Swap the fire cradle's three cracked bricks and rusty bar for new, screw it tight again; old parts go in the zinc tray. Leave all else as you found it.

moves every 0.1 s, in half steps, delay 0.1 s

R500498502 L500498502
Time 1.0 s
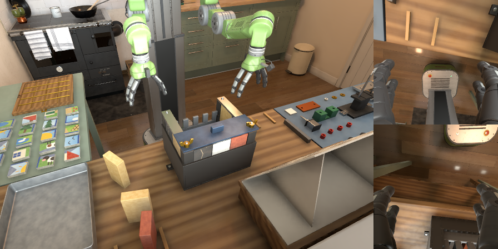C539 R458617441500600500584500554126t518426647i518574647m482574647r482426647e445582512 L565617454500600500416500446126t518574647i518426647m482426647r482574647e542570526

R500494502 L500494502
R500482502e500486498 L500484502e500484498
R498468502e500470500 L500468502e500470500
R498454502e500456500 L501452504e500458498
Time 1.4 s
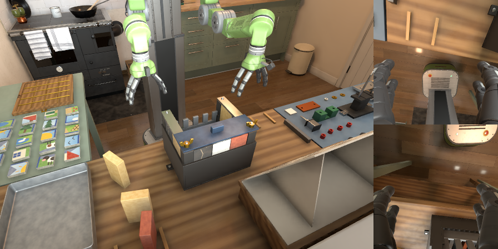C539 R458615441500600500584500554126t518426647i518574647m482574647r482426647e445581512 L566615454500600500416500446126t518574647i518426647m482426647r482574647e542569526

R499444504e500448498 L499442504e502450498
R501444504e500448498 L499444504e502448498
R500448502e500452498 L500450502e502450498
R500456502e500456498 L500456502e502454498
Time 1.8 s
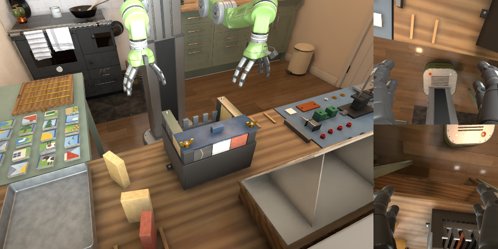C539 R458605441500600500584500554126t518426647i518574647m482574647r482426647e445570512 L565605454500600500416500446126t518574647i518426647m482426647r482574647e542559526

R500456502e500456498 L500454502e502454498
R500456502e500456500 L500456502e500456500
R500454502e500456498 L500454502e500456500
R499454504e500458498 L501456504e500456498
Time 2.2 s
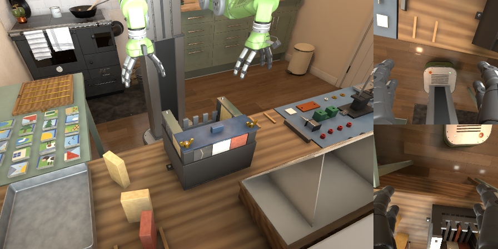C539 R458595441500600500584500554126t518426647i518574647m482574647r482426647e445561512 L565595454500600500416500446126t518574647i518426647m482426647r482574647e542550526

R499460504e500462500 L501460504e500460500
R500472502e500470500 L499472504e500466500
R500486502e500486498 L498486502
Re500496498 Le500494500
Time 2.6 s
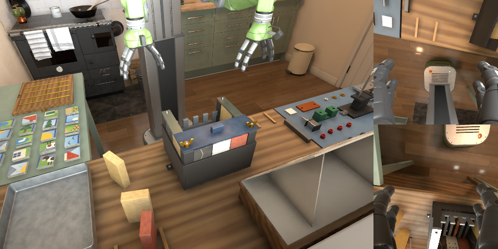C539 R458588441500600500584500554126t518426647i518574647m482574647r482426647e445553512 L565588454500600500416500446126t518574647i518426647m482426647r482574647e542542526

hold
hold
hold
R536498509t500503500i500498500m500498500r500502500 L520500527t500497500i500503500m500503500r500497500
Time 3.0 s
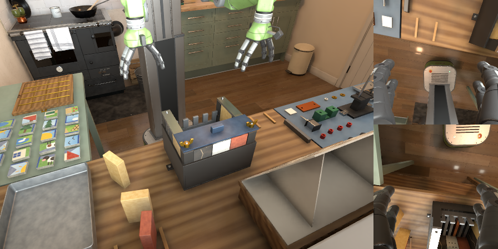C539 R458588441500600500584500554126t518426647i518574647m482574647r482426647e445553512 L565588454500600500416500446126t518574647i518426647m482426647r482574647e542541526

R575500513t500508500i500492500m500492500r500508500 L541502554t500492500i500509500m500509500r500491500
R606500518t500512500i500488500m500488500r500512500 L558504576t500488500i500512500m500512500r500488500
R618500520t500510500i500489500m500489500r500511500 L568504587t500489500i500511500m500511500r500489500
R622500519t500508500i500490500m500490500r500511500 L571504590t500492500i500511500m500511500r500489500
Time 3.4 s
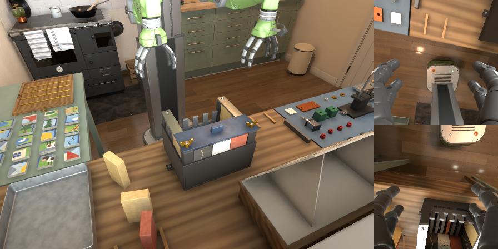C539 R473588443499600500584500554111t518436647i518564647m482564647r482436647e447553511 L574588465500600500416500446111t518564647i518437647m482437647r482563647e544543533

R622500519t500506500i500489500m500489500r500511500 L568504587t500494500i500511500m500511500r500489500
R622500517t500505500i500489500m500489500r500511500e544494473 L556504574t500495500i500511500m500511500r500489500
R622502517t500505500i500489500m500489500r500511500e550490472 L543504558t500494500i500511500m500511500r500489500
R622500517t500507500i500489500m500489500r500511500e557486473 L523502533t500493500i500511500m500511500r500489500
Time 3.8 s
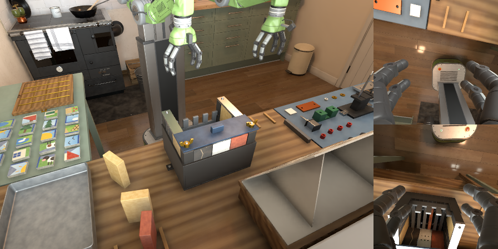C539 R499589447499600500584501554091t518444647i518551647m482551647r482449647e455553506 L587589481500600499416499446090t518555647i518450647m482449647r482551647e546544544

R622502517t500508500i500489500m500489500r500511500e563484474 L508500513t500492500i500511500m500511500r500489500
R622500517t500509500i500489500m500489500r500511500e565478474 Lt500492500i500511500m500511500r500488500
R618500516t500509500i500488500m500488500r500512500e569482475 Lt500491500i500512500m500512500r500488500e501506496
R603498514t500509500i500488500m500488500r500512500 Lt500491500i500512500m500512500r500488500
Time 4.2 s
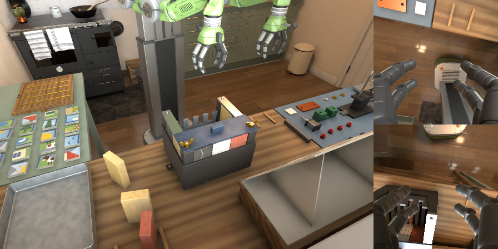C539 R524589450499600501584501554068t518454647i518538647m482538647r482462647e468549500 L589590484500600500416500446067t518546647i518462647m482462647r482537647e547544546

R581500512t500508500i500487500m500487500r500513500 Lt500491500i500512500m500512500r500488500
R546496509t500511499i500487499m500487499r500513499 Lt500488500i500513500m500513500r500487500
R515498504t500512499i500487499m500487499r500513499 Lt500488500i500513500m500513500r500487500
Rt500512500i500488500m500488500r500512500 Lt500487500i500512500m500512500r500488500
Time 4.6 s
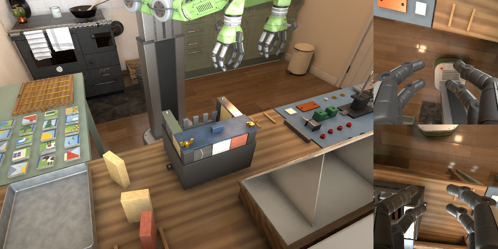C539 R539589452499600500584501554041t518466647i518523647m482523647r482477647e479547496 L590590484500600500416500446040t518533647i518477647m482477647r482523647e547545546

Rt500512500i500495500m500495500r500505500 Lt500487500i500506500m500506500r500494500
Rt500511500i500495500m500495500r500504500 Lt500487499i500504499m500504499r500496499
Rt500509500i500499500m500499500r500501500 Lt500496498i500508497m500508497r500492497
Rt500506497i500486495m500486495r500514495 Lt500489495i500520491m500520491r500480491
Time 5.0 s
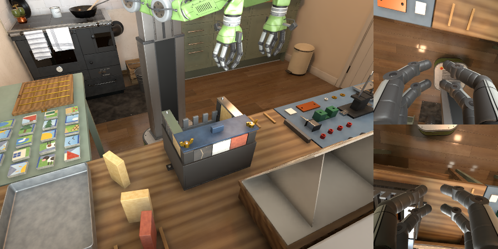C539 R538589452500600500584500554020t518480646i518515647m482515647r482485647e479547496 L589590484500600500416500446017t518518647i518485647m482485647r482514647e547545546

R498498500t500501500i500499500m500499500r500501500 L498498502t500497500i500500501m500500501r500500501
Rt500502500i500497499m500497499r500503499 Lt500494499i500505498m500505498r500495498
Rt500511496i500488494m500488494r500512494 Lt500504503i500490504m500494503r500507503
R496498503t500500501i500503501m500503501r500497501 Lt500501502
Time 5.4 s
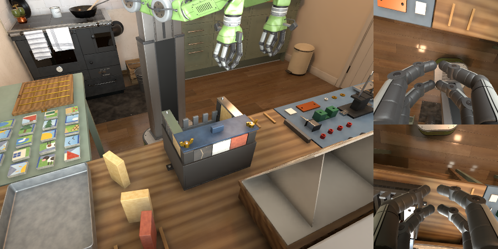C539 R538589452500600500584500554008t518485646i518509645m482509645r482491645e478547496 L589590484500600500416500446001t518511645i518494644m482493644r482507644e547544546

Rt500500501i500501501m500501501r500499501
Rt500497503i500509504m500506503r500493503 B502498499
Ri500505502 Lr500501500 B507492497
Lm500499500 B515483493
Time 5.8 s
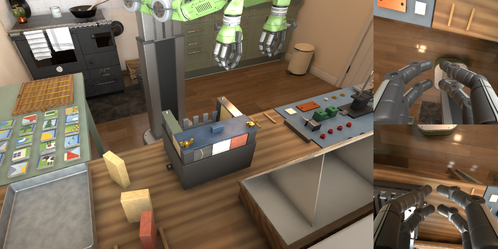C539 R538589451500600500585500553007t518487647i518510646m482510646r482489646e478547496 L589590484500600500416500446009t518513647i518487646m482488647r482513647e546544546

Rm500502500 B523474489
B531465486
B537458483
B541453481
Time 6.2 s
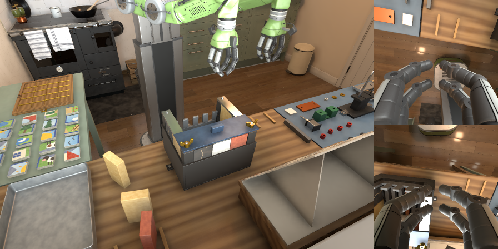C539 R530589435500600500586500551010t518487647i518513647m482513646r482487647e473547483 L582590466500600500414500449009t518513647i518487646m482487647r482513647e542544531

B544450480
B545448479
R499496506498500500500 B545448479
B543450480
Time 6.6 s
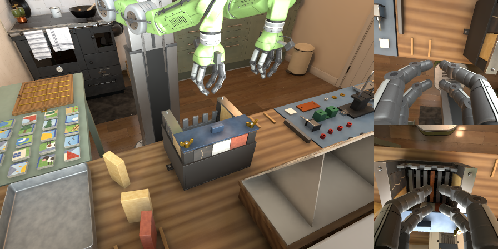C539 R514590405500600500589500546010t518487647i518513647m482513646r482487647e460547458 L568590432500600500411500454009t518513647i518487646m482487647r482513647e532544502

B540454482
B536459483
B530465485
B523474489
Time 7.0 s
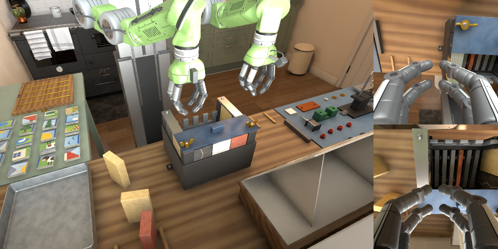C539 R498590379500600500591500541010t518487647i518513647m482513646r482487647e447547435 L553590403500600500409500459009t518513647i518487646m482487647r482513647e521544475

B516483493
B508492497
R506496511
hold
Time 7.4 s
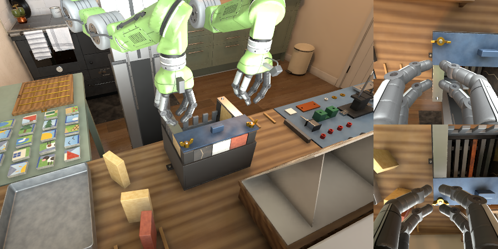C539 R492590370500600500592500539010t518487647i518513647m482513646r482487647e441547425 L547590394500600500408500461009t518513647i518487646m482487647r482513647e516544463

hold
hold
L495500495
hold
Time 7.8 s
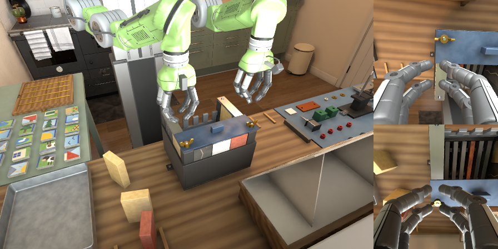C539 R493589372500600499592501539010t518487647i518513647m482513646r482487647e441547425 L549590396500600500408500461009t518513647i518487646m482487647r482513647e516544463

hold
hold
hold
hold
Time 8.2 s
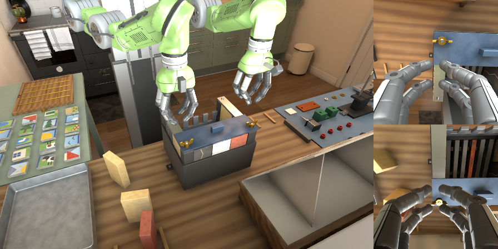C539 R493589371500600500592500539010t518487647i518513647m482513646r482487647e441547425 L548590394500600500408500461009t518513647i518487646m482487647r482513647e516544463

R503504495500530500500 L501504494500470500500
R506510487500562500500 L501508484500440500500
R509514480500584500500 L502512475500416500500
R511514478500594500500 L502514473500406500500
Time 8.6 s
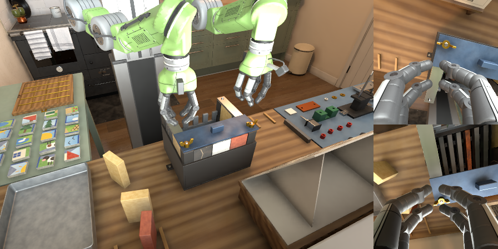C539 R494591370499600500599501512010t518487647i518513647m482513646r482487647e442549424 L548591393500600500422500437009t518513647i518487646m482487647r482513647e517546461

R513514478500600498500 L502514473500400500500
R513512480498602498500 L502514475500398498500
R511512482498604498500 L502514475500398498500
R509514482500600500500 L503514477500402498500
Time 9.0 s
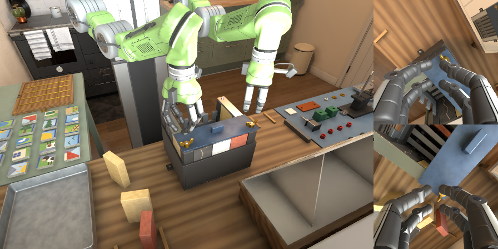C539 R497594365499600500583500445010t518487647i518513647m482513646r482487647e446553419 L549594387500600501482501402009t518513647i518487646m482487647r482513647e519550456

R507524483500586500500 L501522480498416500500
R508532487500562498500 L500532484498428500500
R503536493498506498500 L498536490500428500500
R500532500500448498500 L498532498500420498500
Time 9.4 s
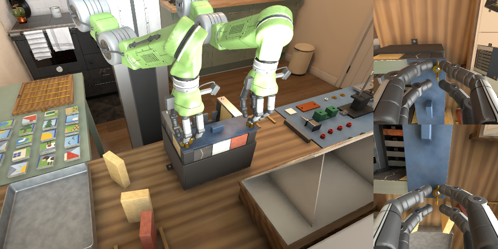C539 R499600361500600500544501410010t518487647i518513647m482513646r482487647e448557416 L550600382500600500540500408009t518513647i518487646m482487647r482513647e520555452

R497520505500406500500e498494502 L498518502500402498500
R497506505500384500500e496484503 L499504504500384500500
R496500503500376498500 L498498502500374500500
R498500500500374498500i500498499r500502499 L498500502500374500500t500499499
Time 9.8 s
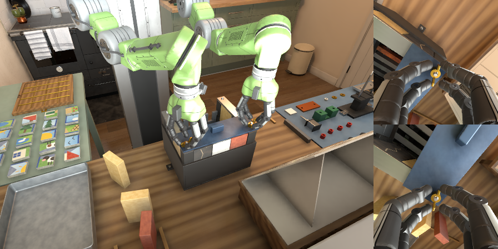C539 R499603361500600500591500458012t518487647i518515647m482513646r482486647e448556417 L550603382500600500591500458011t518514647i518487646m482486647r482513647e520559451

R498498500500374500500 L498500502500374498500m500502499
R498498500500372500500 L498498500500374498500
R498498500500374500500i500498499r500503499 L498498500500374500500m500503499
R498498502500374500500 L500498500500374500500
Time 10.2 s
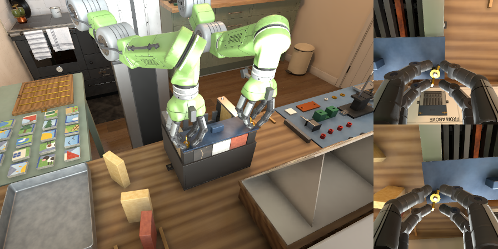C539 R499603361500600500589500545011t518487647i518514647m482513646r482485647e447554417 L550603382500600500590500544010t518514647i518487646m482485647r482513647e520562451

R500498502498374500500i500498499r500503499 L500498502500372500500m500504499
R500498502500374500500 L500496502500374500500
R500498502500374500500i500499500r500504499e500474500 L499498504500374500500
R498496502500374500500 L501498504500374500500
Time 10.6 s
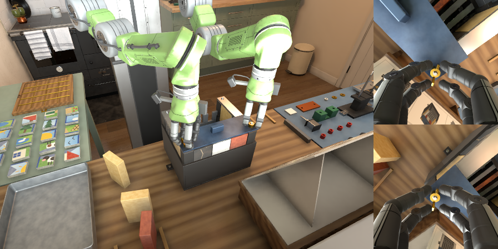C539 R499603361500600500532500595010t518487647i518513646m482513646r482486647e447551417 L550603382500600500532500595010t518513647i518487646m482486647r482513647e521564450

R499496504500372500500r500504499 L499498504500374500500m500504498
R499496504500388500500i500499500 L499494504500390500500
R499484504500470500500 L498484502500470500500
R499472504500562500500r500504499 L498472502500560500500m500504499
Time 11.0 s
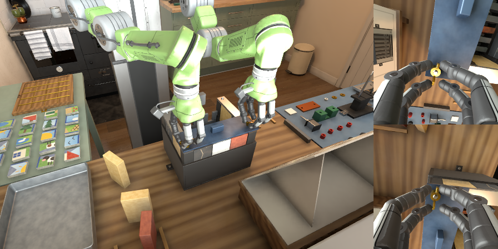C539 R499603361500600500445499583010t518487647i518513646m482513646r482487647e446546418 L550603382500600500445500584010t518513646i518487646m482487646r482513647e521566449

R498474502500610498500 L496476503500610500500
R496490503500620500500i500501500r500499500 L496488503500620500500m500499501
R496500501500622500500 L496498503500622500500m500497501
R498500500500622500500 L498498502500622500500
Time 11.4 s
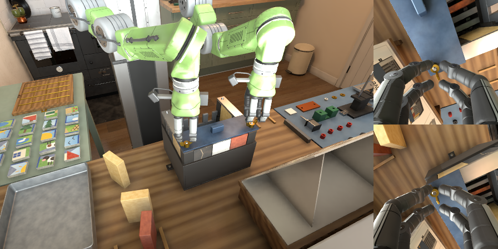C539 R499599362500600500516500599010t518487647i518513646m482513646r482489646e447548417 L550599382500600500516500599010t518513646i518487646m482489646r482513647e521563449

R498498500500620500500r500498500 L498498502500622500500
R498498500500620500500 L498498502500620500500
R498498502500622500500 L498498502500620500500
R498498502500622500500 L498498502500620500500
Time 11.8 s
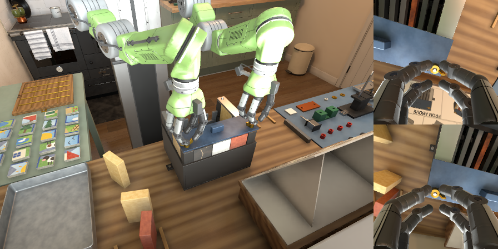C539 R499600361500600500585500552010t518487647i518513646m482513646r482487646e447552417 L550600382500600501585500552010t518513646i518487646m482487646r482513647e521560450

R498498502500620500500 L498498502500622500500
R498500502500620500500 L498498500498622500500
R498498502500620500500 L498498502500620500500
R496498503500622500500 L498498502500620500500
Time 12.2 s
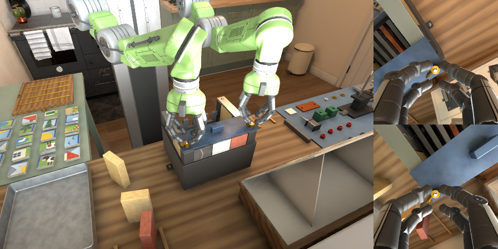C539 R499599361500600500595500469010t518487647i518513646m482513646r482487646e448555416 L550600382500600500595500469010t518513646i518487646m482487646r482513647e520558451

R498498500500622500500 L498498502500620500500
R496500503500614500500 L498498502500614500500
R498498502500572500500 L496498503500574500500
R496498503500528500500
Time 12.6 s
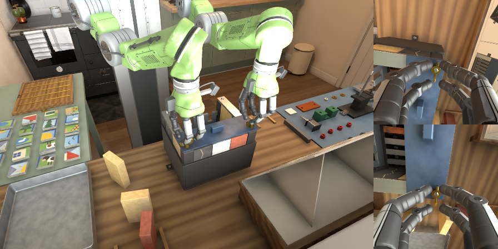C539 R499600361500600500543500410011t518487647i518513646m482513646r482487646e448557416 L550600382500600501543500410010t518513646i518487646m482487646r482513647e520554451

hold
hold
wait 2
L498496502
hold
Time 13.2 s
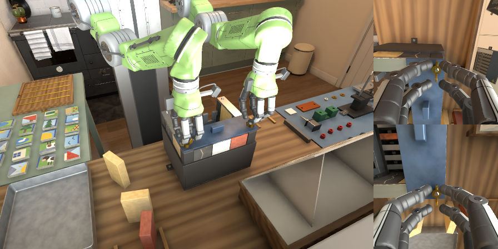C539 R499599361500600500539500408011t518487647i518513646m482513646r482487646e448558416 L550600382500600500539500408010t518513646i518487646m482487646r482513647e520554452

hold
hold
R498514502498468500500 L498514500500468500500
R498526500500432500500 L498526498500432500500
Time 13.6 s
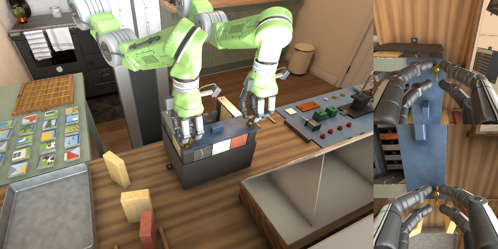C539 R499599361500600500540500408011t518487647i518513646m482513646r482487646e448558416 L550600382500600500541500409010t518513646i518487646m482487646r482513647e520554452

R496522501500402500500 L498522498500402500500
R496506501500384500500i500499500 L496508501500386498500
R496500503500376500500i500498500r500501500 L496498503500376498500
R498498500500374500500 L496498503500372500500
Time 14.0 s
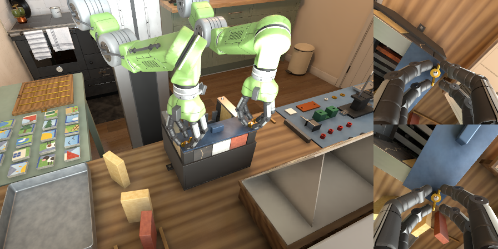C539 R499603361500600500591500458012t518487647i518515647m482513646r482486646e448558416 L550603382500600500590500457010t518514647i518487646m482486647r482513647e520558451

R498498500500374500500r500502500 L498498502500372500500t500499500m500502500
R498498500500372500500i500497499 L498498502500374500500
R498498502500372500500r500503500 L498498502500374500500t500498500
R498498502500374500500i500497499 L498498502500374500500m500503499
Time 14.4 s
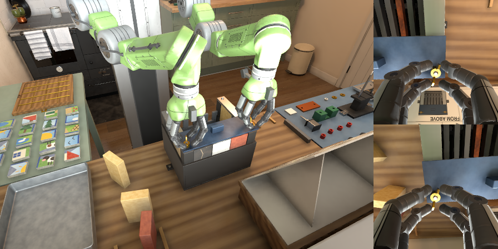C539 R499603361500600500589500545011t518487647i518514647m482513646r482485647e447556417 L550603382500600500590500544011t518514647i518487646m482486647r482513647e520561450

R498498502500374500500 L498498500500372500500
R498498502500374500500r500503499 L498498502500374500500t500498499
R498498502500374500500r500504499 L498498502500374500500m500503499
R498498502500374500500 L498498502500374500500t500498499
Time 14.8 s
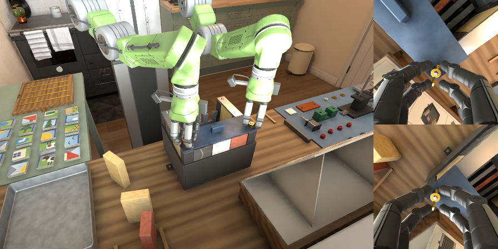C539 R499603361500600500532500595010t518487647i518513647m482513646r482486647e447553417 L550603382500600500532500595010t518514647i518487646m482487647r482513647e521564450

R498498502500372500500 L498498502500372500500
R498496502500388500500e500478498 L498494502500388500500
R498484502500470500500r500503499 L498484502500470500500
R498472502500560500500 L498472502500562500500
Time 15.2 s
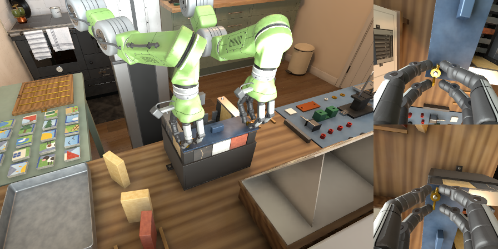C539 R499603361500600500445500583010t518487647i518512646m482513646r482487647e447550417 L550603382499600500444500583010t518513647i518487646m482487647r482513647e521566449

R498476502500610500500i500500501r500502499 L498476502500612500500m500501500
R498490502500622500500i500501500r500499500 L498488502500620500500t500501500m500499500
R498498502500622500500r500498500 L498498502500620500500
R498500500500620500500i500501500 L498498502500622500500
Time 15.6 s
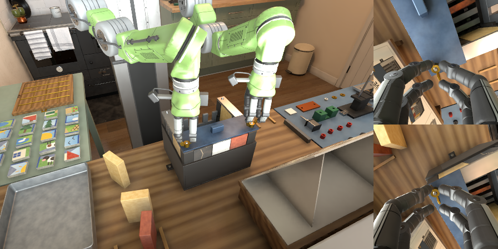C539 R499599361500600500516500599009t518487647i518512647m482513646r482489646e447550417 L550599382500600500516500599009t518512646i518487646m482488646r482513647e521562449

R498498500500620500500 L498498502500622500500m500499500
R496498503500622500500 L498498502500622500500
R498498502500622500500 L498498502500620500500
R498498502500622500500 L496498503498620500500
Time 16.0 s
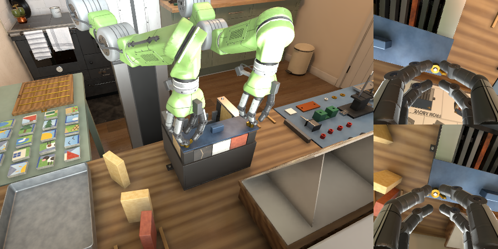C539 R499599361500600500585500552010t518487647i518513647m482513646r482487646e447554416 L550599382500600501585500552010t518513646i518487646m482487646r482513647e521559450

R498498502500620500500 L496498503498620500500
R498498502500620500500 L498498502500620500500
R498500502500620500500 L498498502500620498500
R496498501498620500500 L498498500500622500500
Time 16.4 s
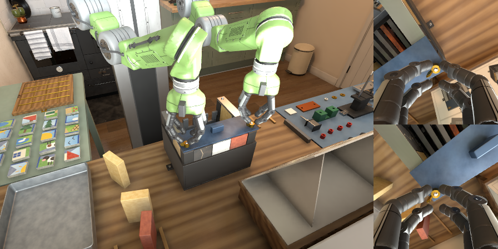C539 R499599361500600500595500469010t518487647i518513647m482513646r482487646e448556416 L550599382500600500595500470010t518513646i518487646m482487646r482513647e520557451

R496498503498620500500 L498498502500622500500
R498498502500614500500 L498496502500612500500
R498498502500574500500 L498500502500572500500
Re501502496 L498498502498530500500e499468504
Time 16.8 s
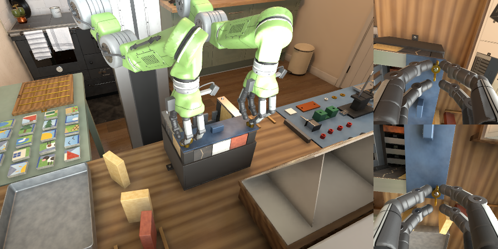C539 R499599361499600500543500410010t518487647i518513647m482513646r482487646e449559415 L550599382500600501544500410010t518513646i518487646m482487646r482513647e520553451

R496500503500504500500 L498498502
hold
hold
R498512500500466498500 L498512500500466500500
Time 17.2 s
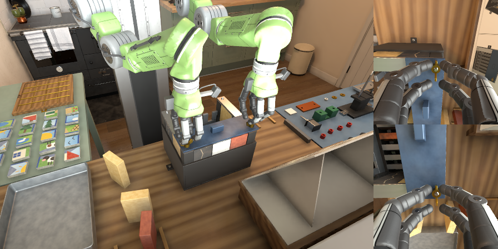C539 R499599361499600500538500408010t518487647i518513647m482513646r482487646e449559415 L550599382500600500538500408010t518513646i518487646m482487646r482513647e519549452

R498524498500432498500 L498526500500430500500
R498520500500402500500 L498522502500400500500
R498506500500384500500 L498506502500384500500
R498500502500376500500 L498498502500376500500m500501500
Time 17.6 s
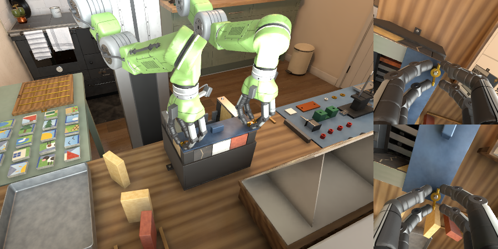C539 R499603361500600500579500439011t518487647i518514647m482513646r482486647e448560416 L550603382500600500579500439010t518514646i518487646m482486647r482513647e520553452

R498498502500374500500 L498498502502374500500t500499500
R498498502500372500500 L498498500500374500500
R498498502500372500500i500498499r500502500 L498498502500372500500m500502500
R498498502500374500500 L498498502500374500500t500498500
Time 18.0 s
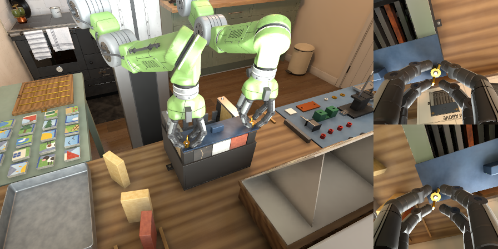C539 R499603361500600500597500524011t518487647i518514647m482513646r482486647e448558416 L550603382500600500597500523011t518514647i518487646m482486647r482513647e520556451

R498498502500374500500 L498498502500374500500
R496498503500374500500r500503499 L498498502500374500500m500503499
R496498503500374500500i500498499 L498498502500374500500
R498498502500374500500 L498498502500374500500t500498499m500503499
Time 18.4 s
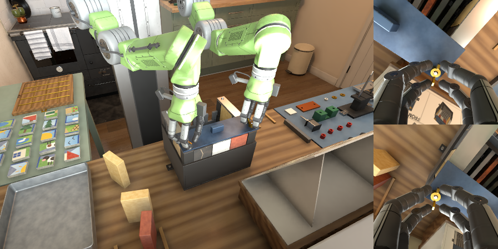C539 R499603361500600500543500591011t518487647i518514647m482513646r482486647e447556416 L550603382500600500542500591010t518513647i518487646m482486647r482513647e520560451

R498498502500372500500i500497499r500503499 L498498500500372500500
R498498502500372500500 L498498502500372500500m500503499
R498496502500390500500r500503499 L498496502500390500500
R498484500500472500500 L498484502500472500500
